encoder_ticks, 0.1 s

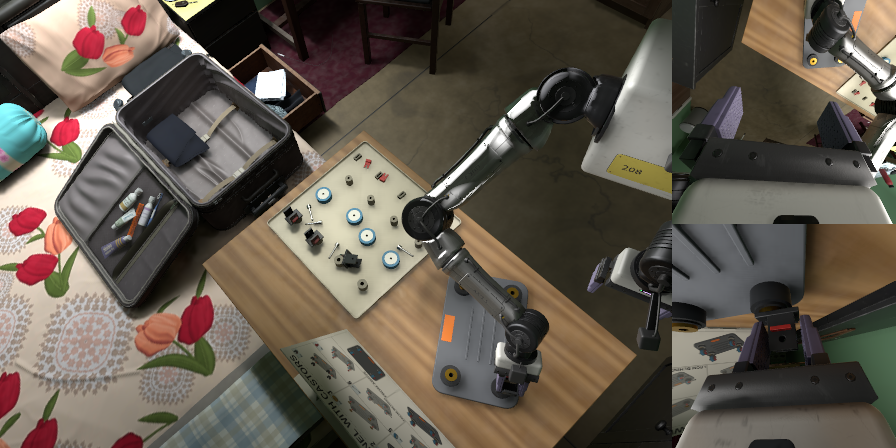R joints 49 32 -84 102 21 -64 66, 518 -92 70, 55 14 -82, -25 97 0, 38. L joints 106 16 -83 114 109 -94 100, 368 -18 465, 0 0 -100, 0 -100 0, 94. Torso joints 461. Base. Camera 753 -222 1299, -31 -33 -89, -48 87 -15
2603,2415,1092,3203,2286,1319,2797,38,3257,2228,1104,3342,3288,979,3180,94,461,0,0,2048

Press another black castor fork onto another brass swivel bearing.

2612,2422,1098,3223,2299,1302,2792,38,3257,2228,1104,3342,3288,979,3180,94,461,0,0,2048
